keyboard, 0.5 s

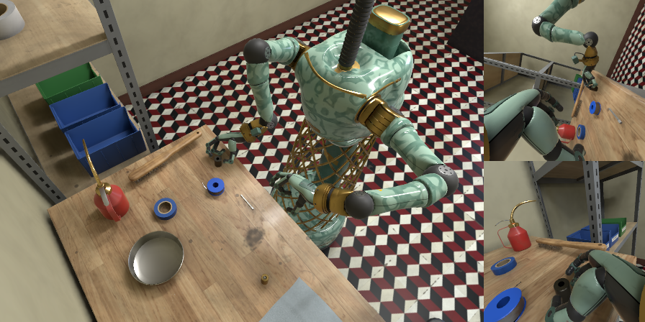R -79 842 598, -40 54 -74, -88 0 48, 24, tips 13 14 91, 14 65 92, 5 36 62. L 91 713 397, -57 82 0, 53 37 -77, 41, tips 13 -3 97, 13 -76 99, 6 -36 63. Camera 865, 0 82 58, 100 0 0

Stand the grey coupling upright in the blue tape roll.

R> x9 thumb 1 6 0 index 1 -9 0 L> x1
